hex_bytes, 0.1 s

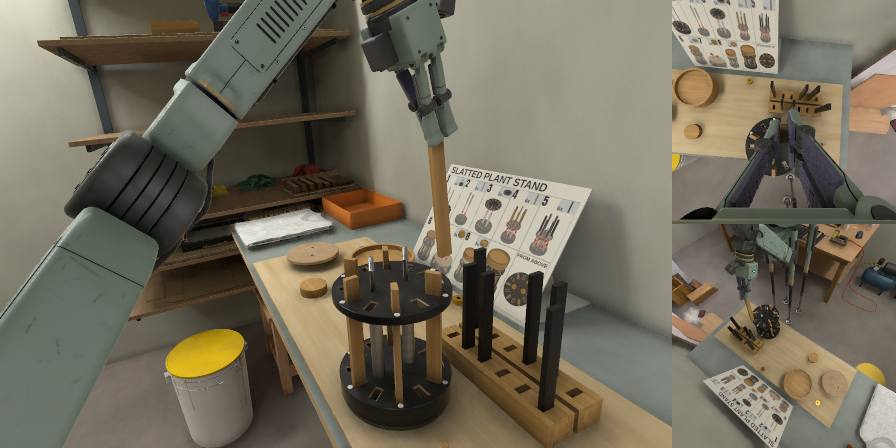R 126 46 515, 35 92 17, 46 -1 -89, 8. Base. Camera 1272, -3 31 95, 100 9 0

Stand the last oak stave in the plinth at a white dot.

7E279582B80B7B17EAFFC800800800
